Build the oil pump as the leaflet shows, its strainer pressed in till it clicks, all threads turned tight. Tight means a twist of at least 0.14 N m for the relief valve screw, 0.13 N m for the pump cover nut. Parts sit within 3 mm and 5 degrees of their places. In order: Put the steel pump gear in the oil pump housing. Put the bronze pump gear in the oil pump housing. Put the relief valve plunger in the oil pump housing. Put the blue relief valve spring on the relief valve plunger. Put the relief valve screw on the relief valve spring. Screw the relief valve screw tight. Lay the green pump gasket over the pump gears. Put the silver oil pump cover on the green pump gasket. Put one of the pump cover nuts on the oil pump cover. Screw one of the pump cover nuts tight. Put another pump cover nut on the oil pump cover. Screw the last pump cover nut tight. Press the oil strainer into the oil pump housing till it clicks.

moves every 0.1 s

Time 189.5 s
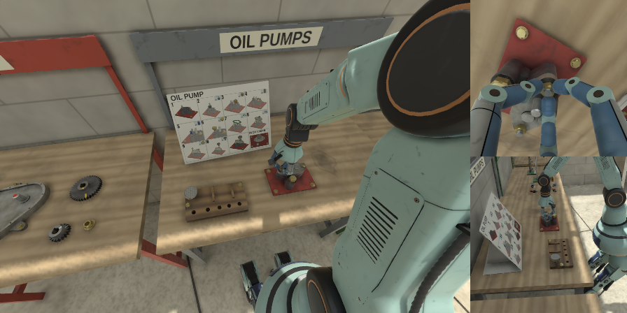C552 R549637347500600500481500598015t500484646i513507646m487507646e551512285

R500500500500457500500t500497500
R500500500500447500500i502501500
R500500500500446500500t500503501i498500501m502499501
R500500500500455500500t500503501m502499501
R500500500500468500500t500504501
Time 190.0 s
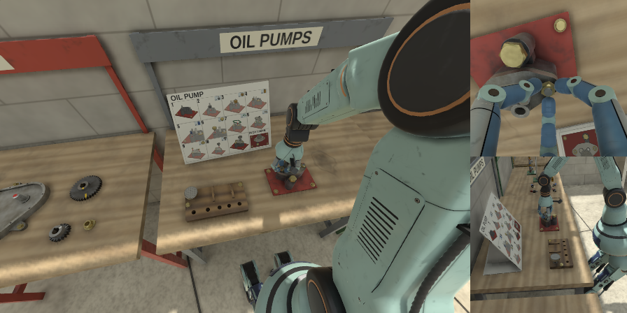C552 R549637347499600500413499549018t500483647i514509647m486508646e551512285

R500500500500483500500t500501498i497498498m502499498
R500500500500497500500t500506496i492494494m508496495
R500500500500512500500t500504497i494495496m505497497
R500500500500525500500t500505498i492495496m506496497
R500500500500539500500t500506497i491495495m507496496
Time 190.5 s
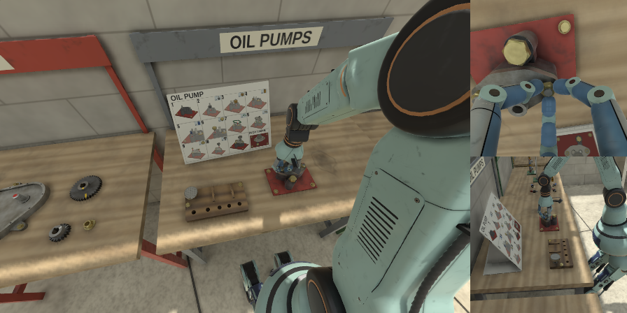C552 R549637347499600500412499547014t500484645i513507645m488507645e551512285

R500500500500550500500
R500500500500553500500t500507496i490494494m509495495
R500499500500551500500t500506497i492495495m507496496
R500499500500532500500t500502499i497498499m502499499
R500499500500508500500t500499500i501501500m499501500
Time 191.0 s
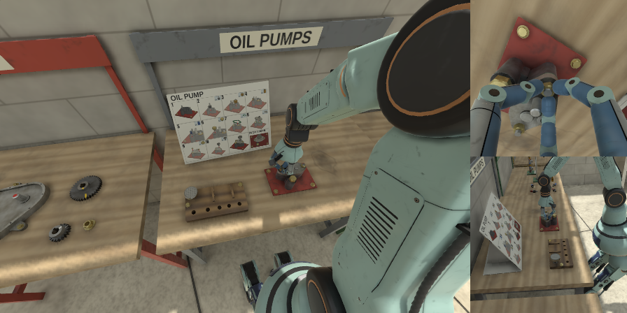C552 R549637347500600500483500598014t500484645i512507645m488507645e551512285

R500499500500478500500t500497500i503501500m498501500
R500500500500456500500i502501500m498501500
R500500500500447500500
R500500499500447500500t500502502i498499502m501500502
R500500499500456500500t500502501i498499501
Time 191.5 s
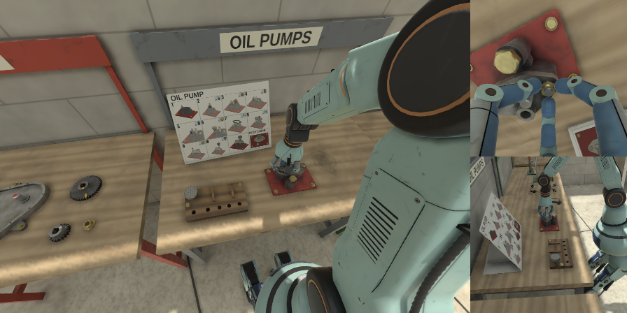C552 R549637347500600501428499569019t500481645i515509645m486508645e551512285

R500500500500467500500t500503501
R500500500500483500500t500501499i497498498m502499498
R500500500500497500500t500506497i491495495m508495495
R500500500500511500500t500508496i488492493m512493493
R500500500500524500500t500506497i490494495m509495495
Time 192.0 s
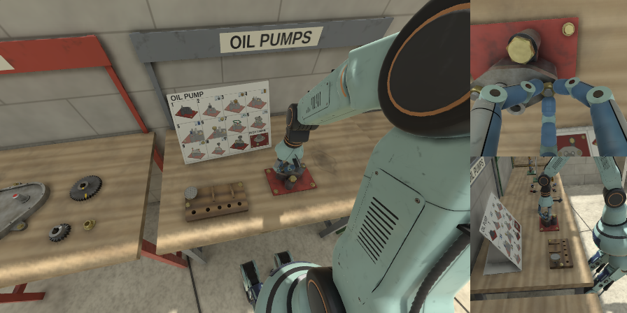C552 R549637347499600500408499539014t500484646i513508646m487507646e551512285

R500500500500539500500t500506497
R500499500500550500500i490495495
R500499500500554500500t500508497i489494494m510494495
R500500500500551500500t500509496i487493493m511493494
R500499500500531500500t500510495i486492491m513492492
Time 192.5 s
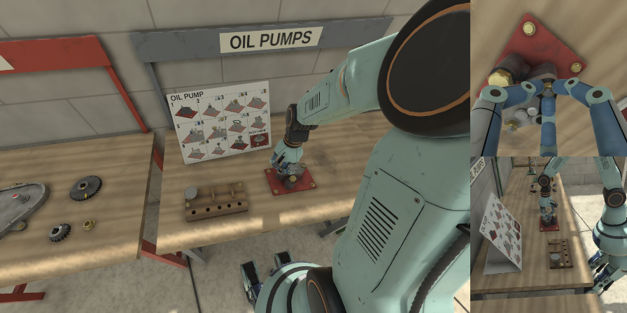C552 R549637347500600500474499597013t500485646i512507646m488507645e551512285

R500499500500512500500
Rt500508496i489493493m511494494
Rt500506497i492495495m508496495
hold
Rm508496496
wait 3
Rt500503499i496497498m504498498
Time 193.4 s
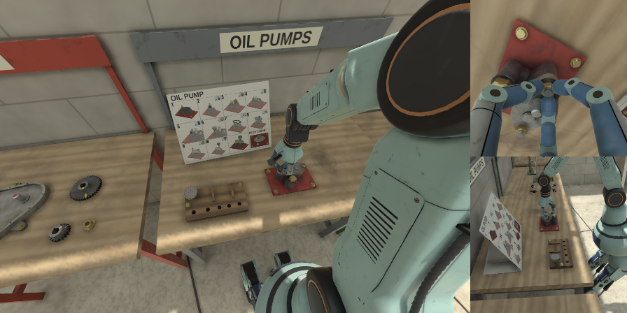C552 R549637347500600500484500599013t500485645i512507646m487507645e551512285

R500499500500495500500t500499500i500499500m501500500
R500499500500476500500t500498500i502501500m498501500
R500499500500457500500t500497500i503502500m497502500
R500499500500448500500
R500500500500447500500t500503501i499499501m502500501
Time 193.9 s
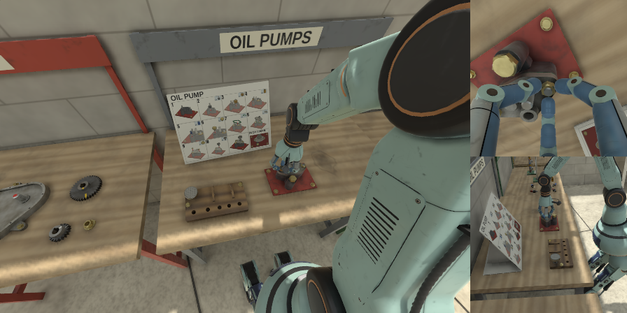C552 R549637347500600501435499576019t500482646i514509646m485508646e551512285

R500500500500456500500t500504499i495497498m505498498
R500500500500468500500t500503501i498498501m502499501
R500500500500484500500t500502499i496497498m503498499
R500500500500497500500t500507497i491494495m508496496
R500501500500511500500t500511494i486491491m513492492
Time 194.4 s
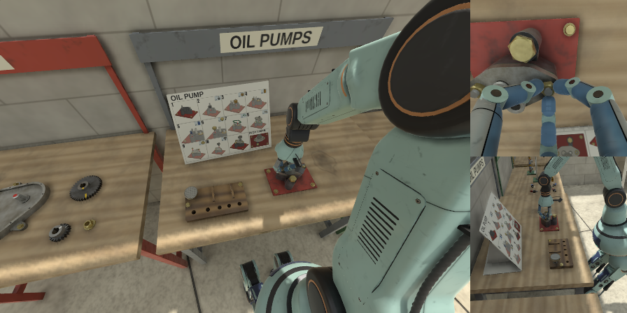C552 R549637347499600501408499538013t500485646i513507646m488507645e551512285

R500501500500524500500t500509495i487492492m511493493
R500500500500539500500t500508496i489494494m509495495
R500500500500550500500t500506497i492495495m507496496
R500500500500554500500t500507496i490494494m508495495
R500500500500551500500t500506497i492495495m507496496
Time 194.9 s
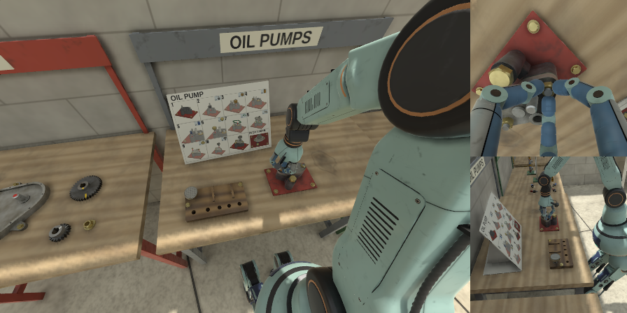C552 R549637347500600501457499590012t500485645i512507645m488507645e551512285

R500500500500531500500t500502499i497498499m503498499
R500500500500507500500t500499500i501501500m499501500
R500500500500479500500t500497500i503502500m497502500
R500500500500456500500t500497500
R500500500500446500500
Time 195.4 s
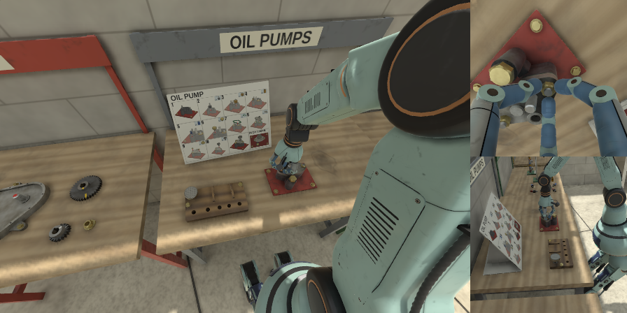C552 R549637347500600501443499582019t500482646i514509645m486508645e551512285

R500500500499447500500t500503501i499499501m501499501
R500500500499456500500t500503501
R500500500500467500500t500503501i498498501m502499501
R500500500500483500500t500501499i498498499m502499499
R500500500500497500500t500506497i492495495m507496496
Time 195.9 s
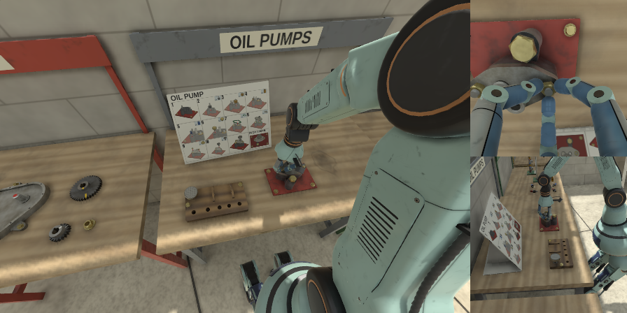C552 R549637347500600500407500536016t500484646i514508646m487507646e551512285

R500500500500512500500t500506496i491495494m508496495
R500500500500524500500
R500500500500538500500t500506497m507496496
R500499500500550500500
R500499500500555500500t500506497i491495495
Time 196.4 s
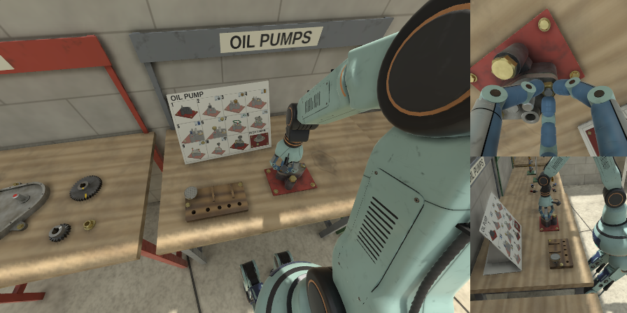C552 R549637347500600500447500585013t500485645i512507645m488507645e551512285

R500499500500552500500t500505498i493496497m506496497
R500500500500532500500t500502499i498499499m502499499
R500500500500507500500t500499500i501501500m499501500
R500500500500479500500t500497500i503502500m498502500
R500500500500456500500
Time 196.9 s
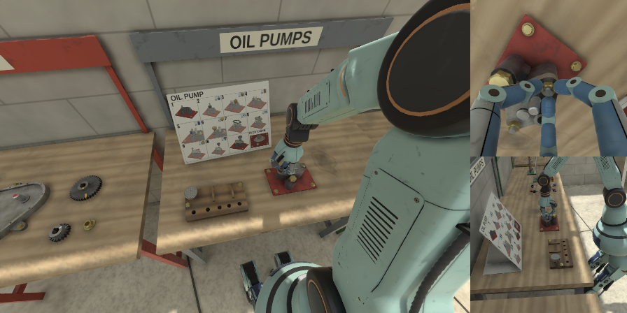C552 R549637347500600500461500592017t500483646i514508645m486508645e551512285

R500500500500447500500
R500500500500447500500t500503501i499499502m501499502
R500500500500455500500t500503501m501499502
R500500500500467500500
R500500500500482500500t500501499i497498498m502499498
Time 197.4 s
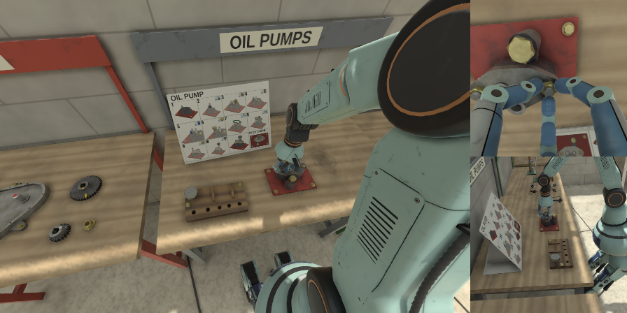C552 R549637347499600500407499537016t500484647i514509647m486508647e551512285

R500500500500497500500t500505496i492495494m508496494
R500500500500512500500t500508495i489493492m511494493
R500500500500524500500i490494494m509495495
R500500500500538500500m508495496
R500500500500550500500t500505498i492496496m506496497
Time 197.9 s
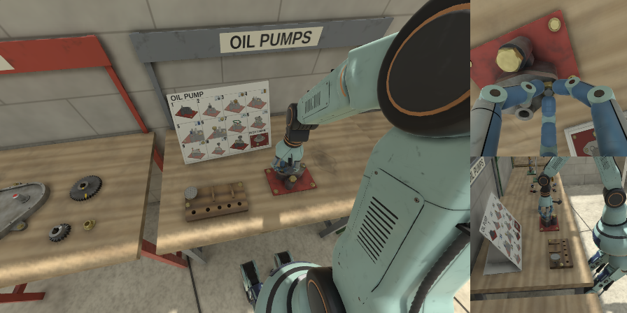C552 R549637347500600500431500572012t500485645i513507645m488507645e551512285

R500500500500556500500t500506497i491496495
R500499500500552500500t500505498i493496496m506496497
R500500500500532500500t500502499i498499499m502499499
R500500500500506500500t500499500i501501500m499501500
R500500500500479500500t500497500i503502501m498502500
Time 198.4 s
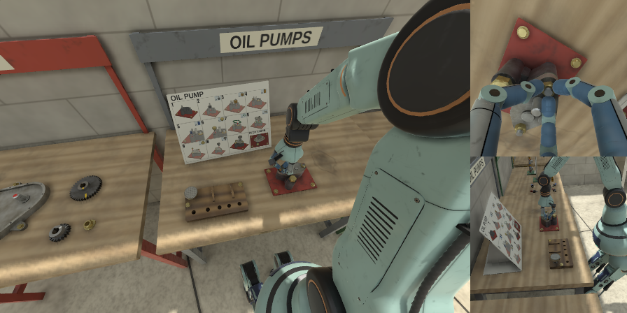C552 R549637347500600500481500598014t500485645i513507645m488507645e551512285

R500500500500457500500t500498500i502501500
R500500500500446500500m499501500
R500500500500447500500t500502502i499499502m501499502
R500500500500456500500m501499502
R500500500500467500500i503502501
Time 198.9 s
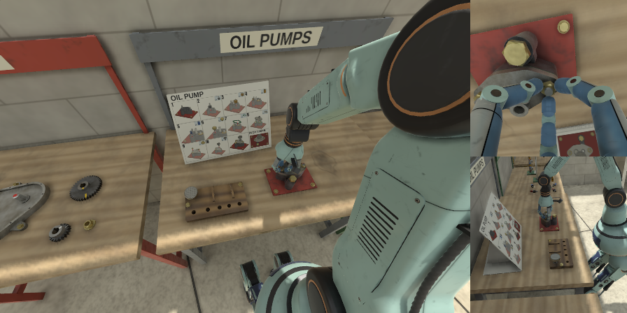C552 R549637347499600500410499544017t500484647i515508647m486508647e551512285

R500500500500483500500t500502498i496498497m504498497
R500500500500497500500t500506496i491495494m509495494
R500500500500511500500t500504497i493496497m505497496
R500500500500525500500
R500500500500539500500t500505498i493496497m506496497
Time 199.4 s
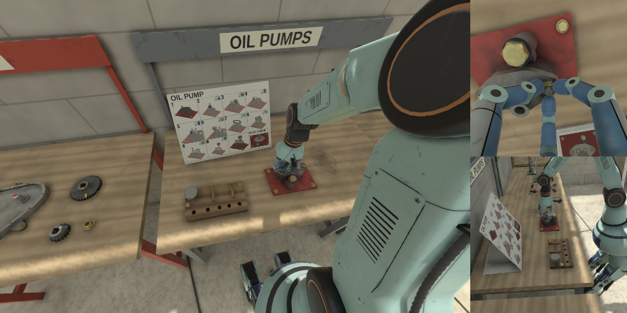C552 R549637347499600500419499558013t500485645i513507645m488507645e551512285

R500500500500550500500t500505497i493496496
R500501500500555500500
R500501500500552500500t500503499i496498498m502498499
R500500500500533500500
hold
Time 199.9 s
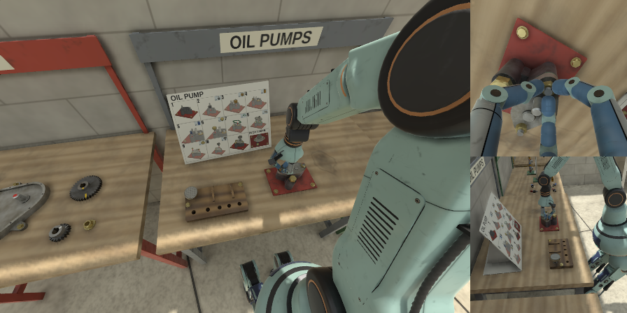C552 R549637347500600500483500599012t500485645i512507645m488506645e551512285

Rm502498499
R500501500500500500500
hold
Rt500502499i497499499m501498499
Rt500501500i499500500m501499500
R499501500500495500500t500499500i501501500m499501500
R500501500500476500500t500497500i503502500m497502500
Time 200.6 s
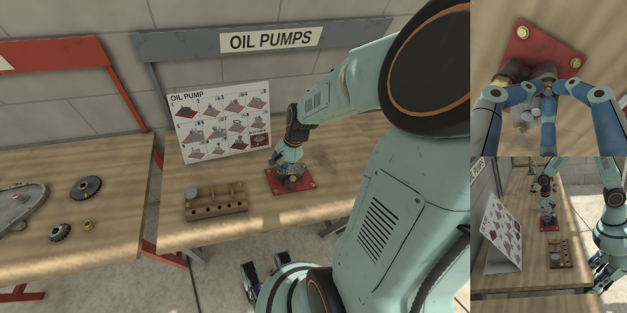C552 R549637347500600500477500597014t500484646i513507645m487507645e551512285

R500501500500457500500t500497500
R500500500500447500500
R500500500500447500500t500503501i499499502m501500502
R500500500500456500500i499499502
R500500500500468500500
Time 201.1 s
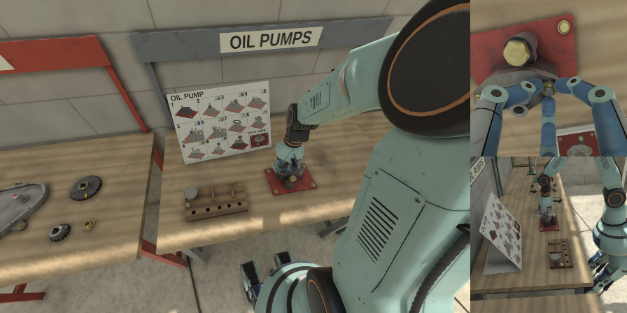C552 R549637347499600500410499544017t500484647i515508647m486508647e551512285

R500500500500483500500t500502499i498499499m502499499
R500500500500497500500t500506496i493496495m507496495
R499500500500512500500t500505497i494496496m506496496
R499500500500525500500i495498497m505497497
R500500500500539500500t500508496i492496496m508495496
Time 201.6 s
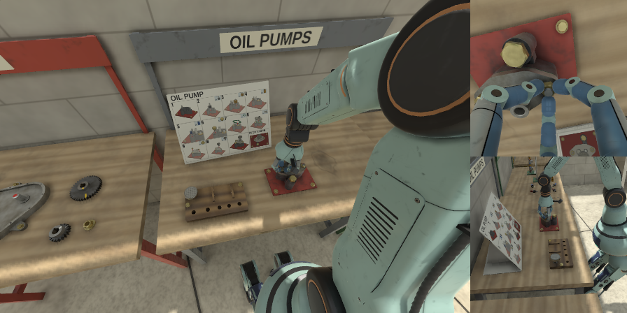C552 R549637347499600500419499559013t500485646i513507645m487507645e551512285

R500500500500550500500t500509496i491495496m510494495
R500499500500554500500t500511495i489494494m511493494
R500499500500551500500t500508497i491495496m509495496
R500500500500532500500t500502499i497499499m503498499
R500500500500507500500t500498500i501501500m499501500
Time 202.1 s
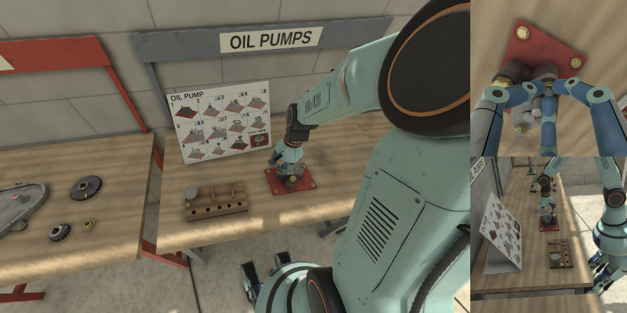C552 R549637347500600500483500599013t500485646i513507645m488507646e551512285

R500500500500478500500t500496500i503502500m497502500
R500500500500456500500i503502500
R500500500500447500500m498501500
R500500500500447500500t500503501i498499501m501499501
R500500500500456500500t500503499i497498499m503498499
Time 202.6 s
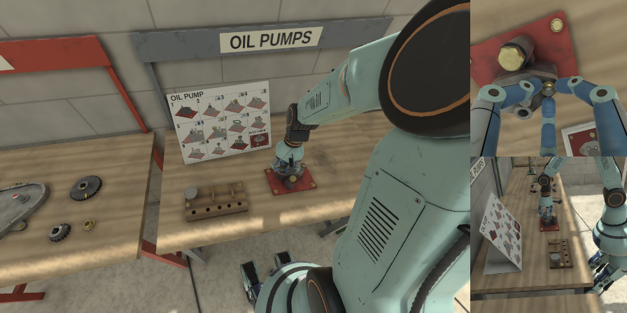C552 R549637347499600500421499561019t500483646i515509646m485509646e551512285

R500500500500468500500t500503501i498499501m502499501
R500500500500483500500t500502498i497498498m503498498
R500500500500497500500t500507496i492495495m509495495
R499501500500512500500t500511494i486492492m514492491
R499501500500524500500i488493493
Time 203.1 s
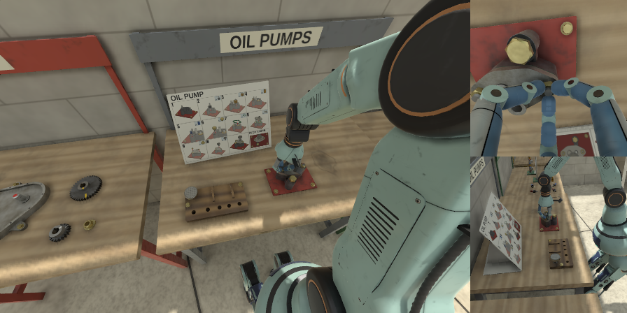C552 R549636347499600500412499547008t500487644i510505643m490506643e551512285

R500500500500539500500t500505498i495498498m505497497
R501502500500550500500t500499501i498499499m503499499
R500502500500555500500t500500501i497498499m504499499
R500502500500552500500i497498498m504498498
R500502500499534500500t500497501i499500500m501500500
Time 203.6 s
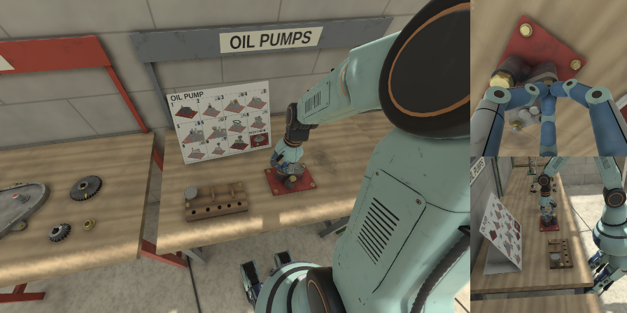C552 R549636347500600500479500598005t500491643i509506644m490505644e551512285

R500502500500508500500t500492503i505503502m496503502
R500502500500479500500t500489503i509505503m492505503
R500502499500457500500t500488503i510505503m491506503
R500502499500447500500t500489503i506503502m493505502
R500501500500446500500t500502501i497498501m502499501
